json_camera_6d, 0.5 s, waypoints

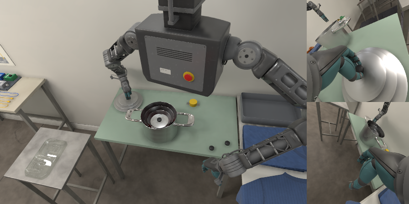R 279 354 958, 21 78 60, -52 -43 74, 79, tips 15 0 124, 21 93 125, 4 94 126, -12 94 122. L -212 -43 1646, 12 70 70, -38 -62 69, 25, tips 14 -26 124, 24 -65 126, 5 -66 125, -10 -43 56. Base. Camera 1171, -11 -70 -71
{"right": {"position": [0.279, 0.354, 0.958], "rotation": [-0.827, 0.464, -0.318, -0.523, -0.428, 0.737], "gripper": 0.079, "thumb": [0.015, 0.000, 0.124], "index": [0.021, 0.093, 0.125], "middle": [0.004, 0.094, 0.126], "ring": [-0.012, 0.094, 0.122]}, "left": {"position": [-0.212, -0.043, 1.646], "rotation": [-0.916, 0.352, -0.193, -0.383, -0.619, 0.686], "gripper": 0.025, "thumb": [0.014, -0.026, 0.124], "index": [0.024, -0.065, 0.126], "middle": [0.005, -0.066, 0.125], "ring": [-0.010, -0.043, 0.056]}, "base": [0.000, 0.000, 0.000]}

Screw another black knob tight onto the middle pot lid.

{"right": {"position": [0.279, 0.354, 0.958], "rotation": [-0.827, 0.464, -0.318, -0.523, -0.427, 0.737], "gripper": 0.079, "thumb": [0.015, 0.000, 0.124], "index": [0.021, 0.093, 0.125], "middle": [0.004, 0.094, 0.126], "ring": [-0.012, 0.094, 0.122]}, "left": {"position": [-0.211, -0.042, 1.645], "rotation": [-0.491, 0.653, -0.576, -0.864, -0.280, 0.419], "gripper": 0.043, "thumb": [0.015, -0.019, 0.125], "index": [0.024, -0.075, 0.125], "middle": [0.006, -0.075, 0.125], "ring": [-0.010, -0.039, 0.063]}, "base": [0.000, 0.000, 0.000]}
